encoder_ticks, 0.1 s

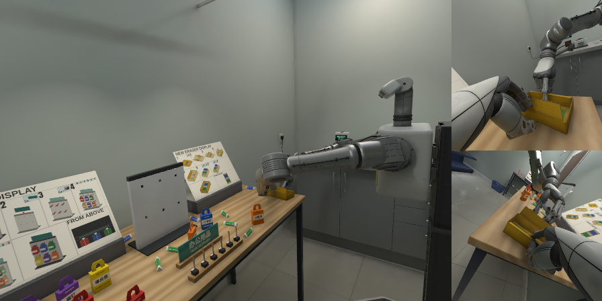R joints 56 53 -62 100 98 -45 -35, 640 -130 0, 3 14 -99, 19 97 14, 0, tips 27 85 102, 31 119 131, 5 43 70, -10 41 64. L joints 74 51 -98 90 -10 12 112, 649 19 57, -9 -44 -89, -61 73 -30, 26, tips 15 -29 134, 26 -71 135, 7 -72 136, -11 -43 71. Torso joints 706. Base. Camera 5 1235 553, 62 -76 -17, -78 -62 -7
2684,2657,1339,3182,3160,1532,1654,0,27,85,102,31,119,131,5,43,70,-10,41,64,2889,2629,929,3077,1937,2184,3318,26,15,-29,134,26,-71,135,7,-72,136,-11,-43,71,706,0,0,2048

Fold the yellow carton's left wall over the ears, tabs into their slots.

2688,2654,1329,3181,3148,1528,1665,0,27,85,103,30,111,134,6,43,70,-10,41,63,2915,2603,920,3024,1904,2283,3248,27,15,-29,133,25,-72,135,7,-72,136,-11,-44,71,706,0,0,2048
